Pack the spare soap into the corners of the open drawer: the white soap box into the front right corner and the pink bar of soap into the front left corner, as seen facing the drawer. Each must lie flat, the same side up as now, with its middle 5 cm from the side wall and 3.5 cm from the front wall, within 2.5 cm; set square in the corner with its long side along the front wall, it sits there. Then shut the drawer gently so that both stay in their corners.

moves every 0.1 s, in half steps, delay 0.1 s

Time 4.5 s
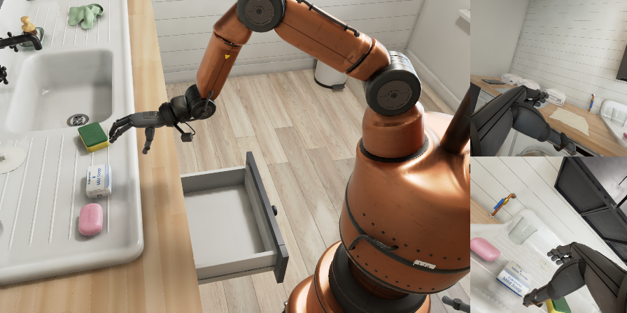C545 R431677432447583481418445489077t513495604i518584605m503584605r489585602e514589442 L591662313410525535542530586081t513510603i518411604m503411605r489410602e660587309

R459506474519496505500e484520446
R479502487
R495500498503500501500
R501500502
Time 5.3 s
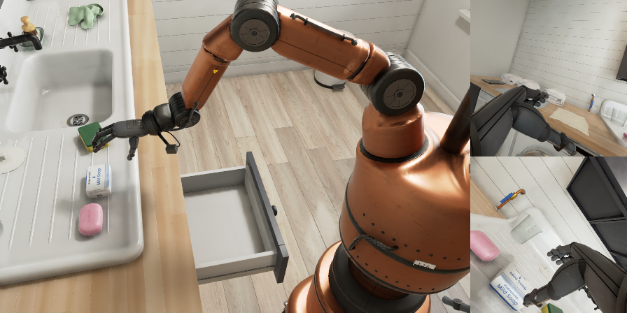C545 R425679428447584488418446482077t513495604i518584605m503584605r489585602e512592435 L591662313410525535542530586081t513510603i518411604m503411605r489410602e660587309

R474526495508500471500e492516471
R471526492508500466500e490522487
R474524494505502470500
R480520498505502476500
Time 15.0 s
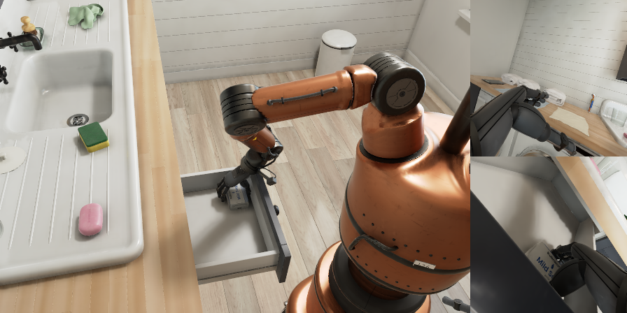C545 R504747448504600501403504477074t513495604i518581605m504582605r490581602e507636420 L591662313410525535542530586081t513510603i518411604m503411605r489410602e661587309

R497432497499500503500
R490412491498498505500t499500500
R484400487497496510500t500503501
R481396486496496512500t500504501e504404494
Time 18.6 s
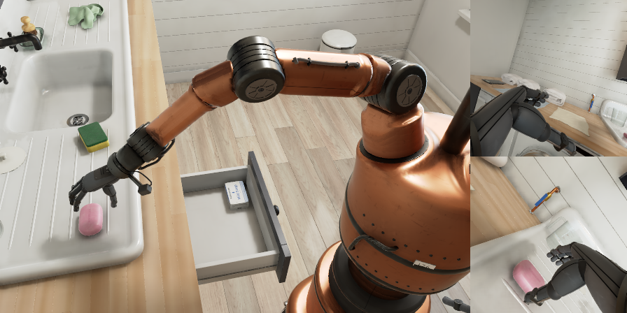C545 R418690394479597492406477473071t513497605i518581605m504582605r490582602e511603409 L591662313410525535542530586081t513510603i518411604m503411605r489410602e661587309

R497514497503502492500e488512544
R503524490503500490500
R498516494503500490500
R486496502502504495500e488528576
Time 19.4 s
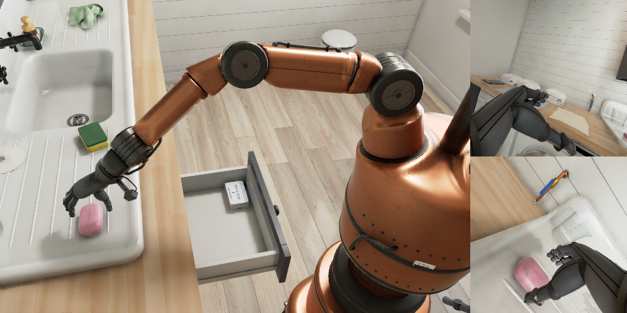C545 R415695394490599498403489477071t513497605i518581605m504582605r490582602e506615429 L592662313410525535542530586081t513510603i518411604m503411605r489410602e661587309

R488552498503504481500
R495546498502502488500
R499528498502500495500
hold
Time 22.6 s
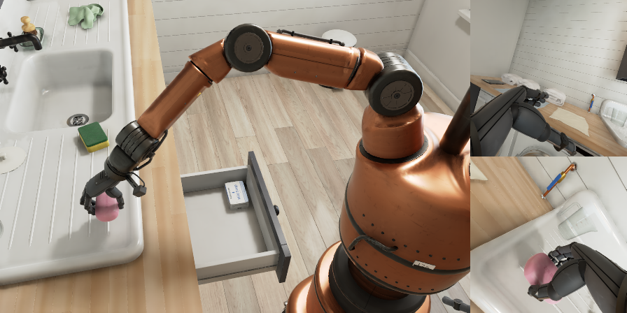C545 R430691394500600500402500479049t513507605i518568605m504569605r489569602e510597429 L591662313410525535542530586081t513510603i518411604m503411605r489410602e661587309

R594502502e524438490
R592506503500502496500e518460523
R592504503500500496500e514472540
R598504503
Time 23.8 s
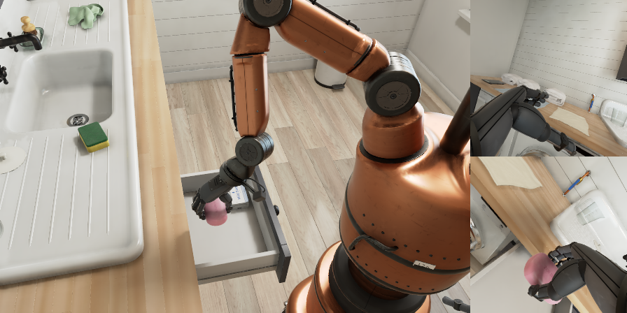C545 R495702397505600501402506479049t513507605i518568605m504569605r489569602e514591443 L591662313410525535542530586081t513510603i518411604m503411605r489410602e661587309

R574562513
R564558513
R549548510
R534536508
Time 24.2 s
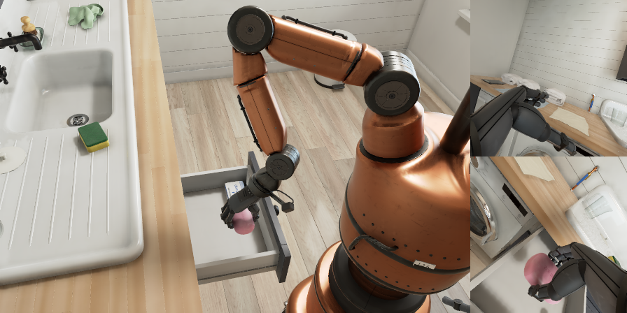C545 R511715399506600502402506479049t513507605i518568605m504569605r489569602e509608444 L591662313410525535542530586081t513510603i518411604m503411605r489410602e661587309

R522522506
hold
hold
hold
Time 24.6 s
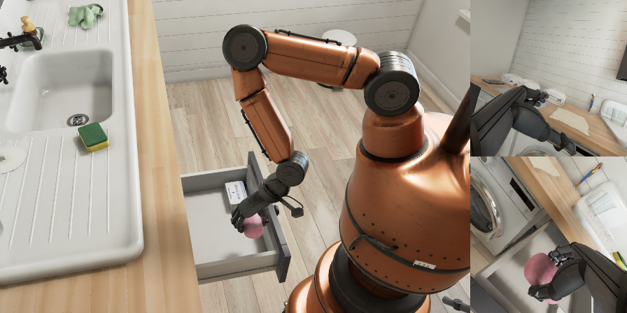C545 R514719400506600502402506479049t513507605i518568605m504569605r489569602e508612444 L591662313410525535542530586081t513510603i518411604m503411605r489410602e661587309

R502524495500500496500e497524503
R505552491501500491500
R507570491503500490500
R507574491501500493500
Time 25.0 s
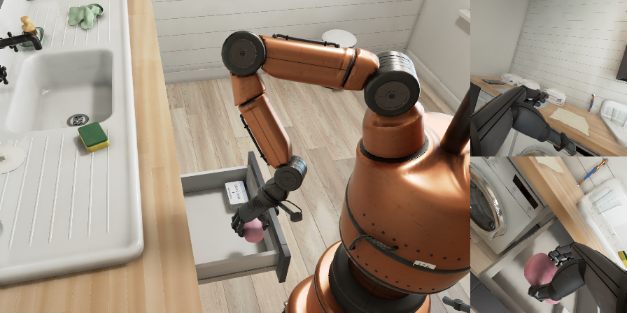C545 R515727399510599502403510479049t513507605i518568605m504569605r489569602e507620442 L591662313410525535542530586081t513510603i518411604m503411605r489410602e661587309

R508568492e500568489
R507560497e504562498
R506548500
R506538498500500500500
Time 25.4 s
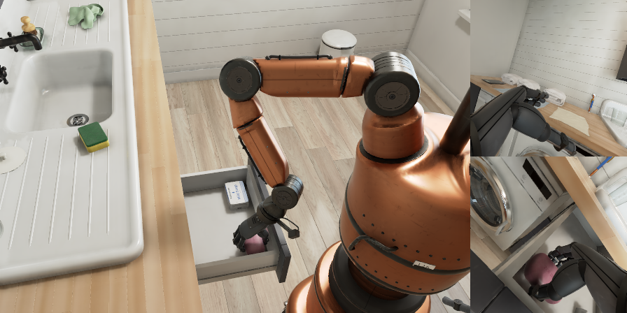C545 R517742398512599503403513480049t513507605i518568605m504569605r489569602e507634441 L591661313410525535542530586081t513510603i518411604m503411605r489410602e660587309

R505528496
R503518497
R500508500
hold
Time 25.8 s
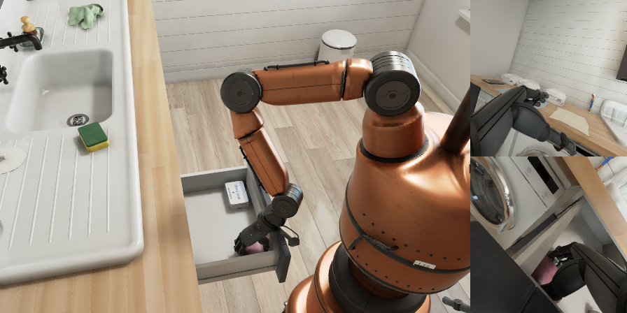C545 R517747397512599503403513480049t513507605i518568605m504569605r489569602e508638439 L591662313410525535542530586081t513510603i518411604m503411605r489410602e661587309

hold
hold
Rt499513499i500493500m500496500
R500500500t500505500i500497500m500499500r500499500
Rt500499500i500501500m500501500r500501500
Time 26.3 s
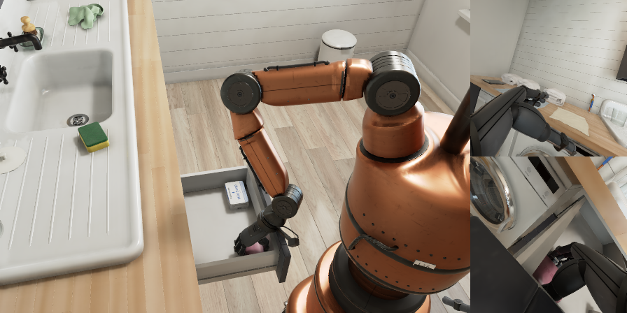C545 R517747397512599503403513480051t513506605i518569605m504570605r489569602e508638439 L591662313410525535542530586081t513510603i518411604m503411605r489410602e661587309

Rt500497500i500503500m500503500r500503500
Rt500496500i500505500m500505500r500505500
Rt500493500i500509500m500508500r500509500
Rt500493500i500507500
Rt500493500m500505500
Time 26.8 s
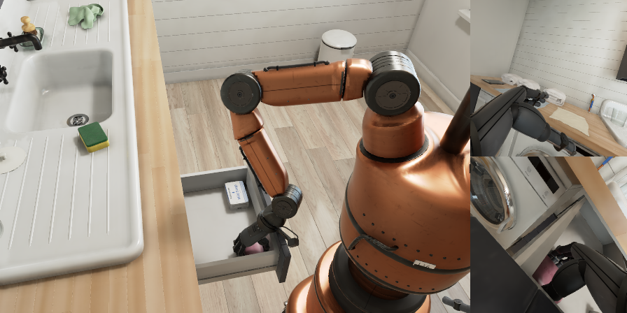C545 R517747397512599503403512480061t512502605i518576605m504576605r489576603e508638439 L591662313410525535542530586081t513510603i518411604m503411605r489410602e660587309

Rt500493499m500504500
R500498500t500495499m500502500
R497492499t500502500i500497500m500499500
R497468499t500510501i500493501m500496500
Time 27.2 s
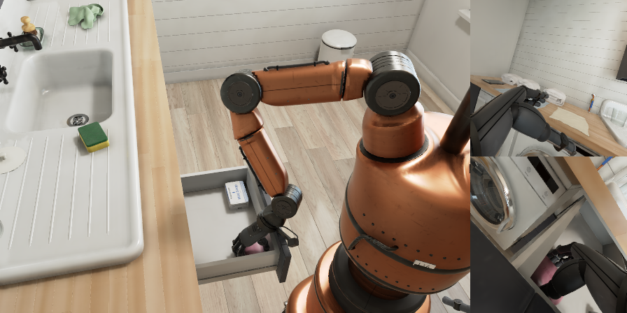C545 R517747397512599503403513480065t512500605i518578605m504579605r489579602e508637439 L591662313410525535542530586081t513510603i518411604m503411605r489410602e660587309

R496440502499500503500t501516501i500490501m500494500e495452509
R494424502495496515500t500497499i500503500m500501500e497450519
R493418503492494527500i500506499e500460522
R491420504492492534500m500504500e501470513
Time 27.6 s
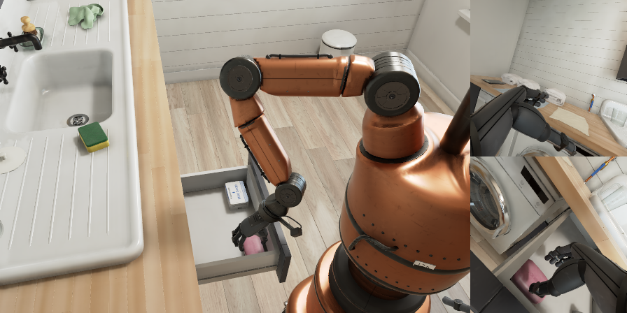C545 R515732397502600500403502477059t513505605i518576606m504577605r489579602e507627443 L591661313410525535542530586081t513510603i518411604m503411605r489410602e661587309

R493426505490492534500e502480510
R497436514490492534500e505492522
R503446529490490534500
R513464549488490535500
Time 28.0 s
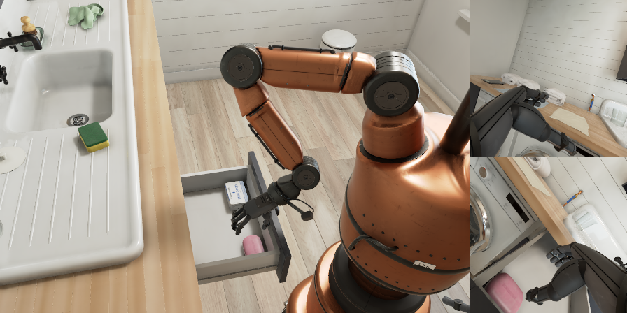C545 R514717401477597493407476471065t512500605i518578605m504578605r489579602e508624447 L591661313410525535542530586081t513510603i518411604m503411605r489410602e660587308

R523478566486490534500
R530484578488488533500e524544564
R535490585487488531500e541544595
R540496592489490526500e564538619
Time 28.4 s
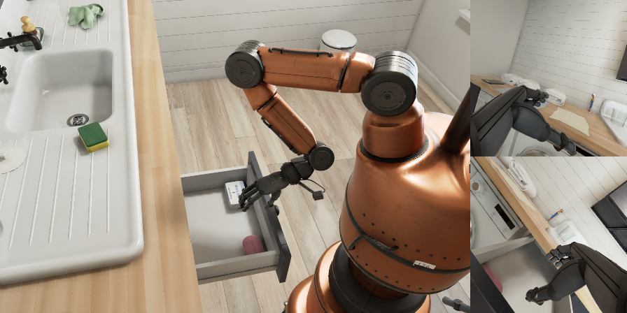C545 R520713416455587481419451467065t512500605i518578605m504578605r489579602e514633462 L591662313410525535542529586081t513510603i518411604m503411605r489410602e661587309

R546500596491492521500e577520624
R551508593494494511500e586506614
R553512591498494505500e571496583
R554514590e550496553
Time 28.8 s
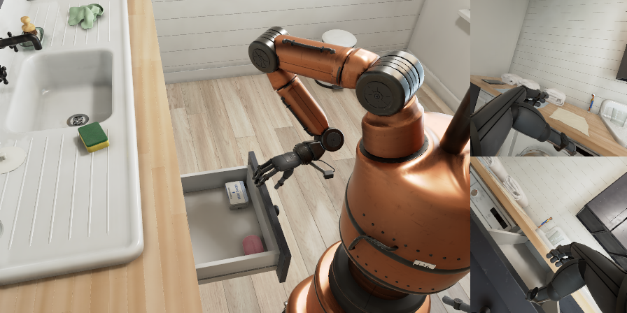C545 R531714437448582475426442465065t512500605i518578605m504578605r489579602e530635485 L592661313410525535542530586081t513510603i518411604m503411605r489410602e661587309

R551518587500496500500e542500539
R543538578
R533562564500498500500
R515584537
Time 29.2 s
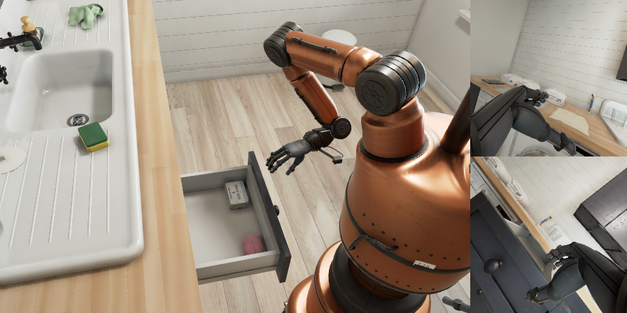C545 R540723454448582474427442463065t512500605i518578605m504578605r489579602e539639492 L592662313410525535542530586081t513510603i518411604m503411605r489410602e660587309

R501598513
R494596500
R493584499
R495564498
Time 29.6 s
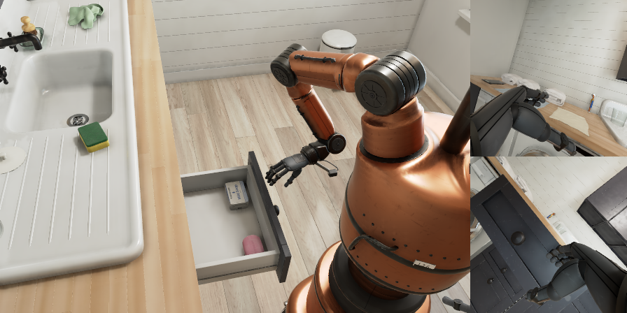C545 R540743456448581474428442463065t512500605i518578605m504578605r489579602e545655489 L591662313410525535542530586081t513510603i518411604m503411605r489410602e661587309

R496544500
R497522499
hold
hold
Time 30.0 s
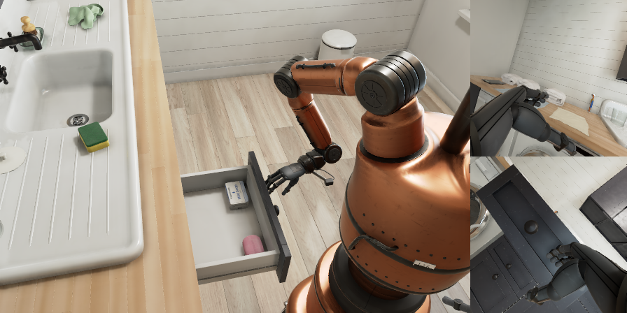C545 R539749455448582474427442463065t512500605i518578605m504578605r489579602e546660488 L591662313410525535542530586081t513510603i518411604m503411605r489410602e661587309

hold
R484500498500498500500
R465500493
R451500490
R441500488
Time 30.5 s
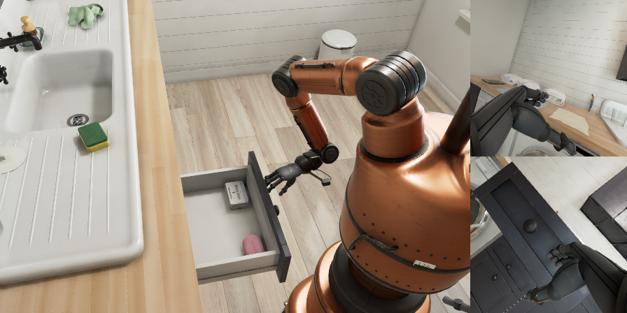C545 R535749454449582474428442462065t512500605i518578605m504578605r490576602e543658486 L592662313410525535542530586081t513510603i518411604m503411605r489410602e661587309

R429500484
R419500481
R414500481498500501500r499504499
R412500480
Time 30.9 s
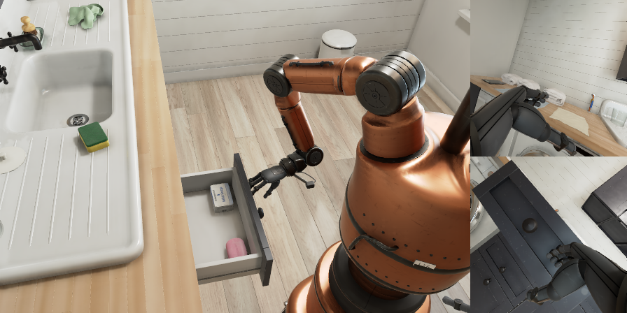C545 R519749451448581473428442462065t512500605i518578605m504578605r490577602e535655482 L592662313410525535542530586081t513510603i518411604m503411605r489410602e661587309

R412500480
R412500480r499504500
R412500480501500502500r500504500
R412500480r500504500
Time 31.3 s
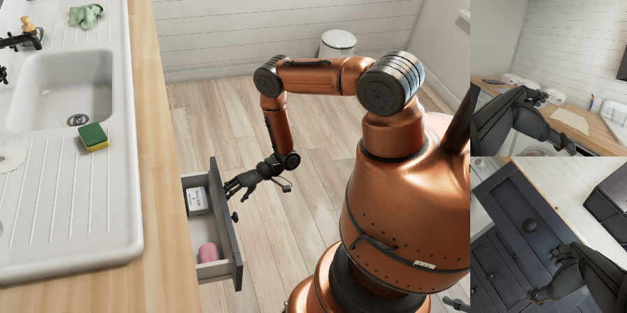C545 R502749447448581473428441463065t512500605i518578605m504578605r489577602e530653478 L592662313410525535542530586081t513510603i518411604m503411605r489410602e661587309

R414500481
R417500482r500504500
R424500484
R431500485499500503500r499504500
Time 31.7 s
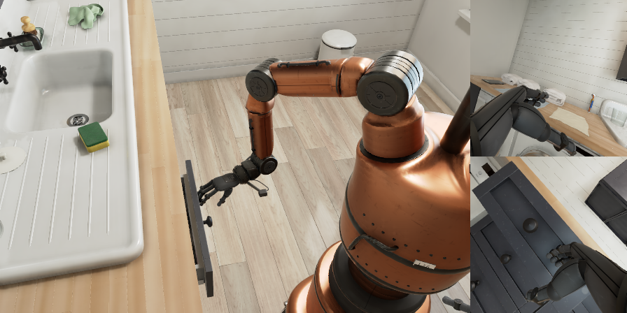C545 R483749443447581473428441463065t512500604i518578605m504578605r490578602e525652471 L591662313410525535542530586081t513510603i518411604m503411605r489410602e661587309

R440500486
R448500489
R457500490
R464500491r500503499
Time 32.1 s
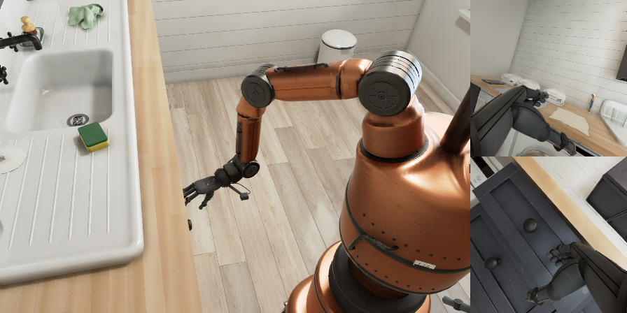C545 R468749440447580472429440463065t512500604i518578605m504578605r489580602e522654465 L591662313410525535542530586081t513510603i518411604m503411605r489410602e661587309

R469500493r500502499
R474500495
R486500497r500501500
Rr500498500
